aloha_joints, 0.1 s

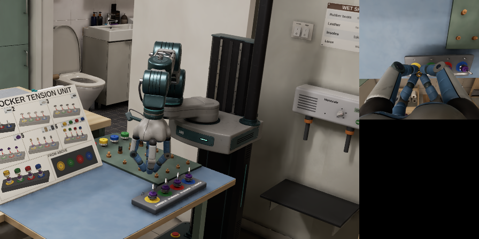R joints 22 -54 49 53 1 79 -102, 647 202 116, -1 -1 -100, -68 73 0, 11, tips 0 -15 157, 15 0 157, 0 15 158, -15 0 157. Torso joints 586. Base. Camera 1753 1059 722, -78 -54 -31, -59 80 9
[0.391, -0.943, 0.860, 0.919, 0.010, 1.371, -1.777, 0.07, 0.000, -0.015, 0.157, 0.015, 0.000, 0.157, 0.000, 0.015, 0.158, -0.015, 0.000, 0.157, 0.586, 0.000, 0.000, 0.000]

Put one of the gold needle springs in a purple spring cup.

[0.295, -0.860, 0.922, 0.834, 0.034, 1.387, -1.810, 0.00, 0.000, -0.010, 0.155, 0.009, 0.000, 0.154, 0.000, 0.006, 0.154, -0.008, 0.000, 0.154, 0.586, 0.000, 0.000, -0.001]
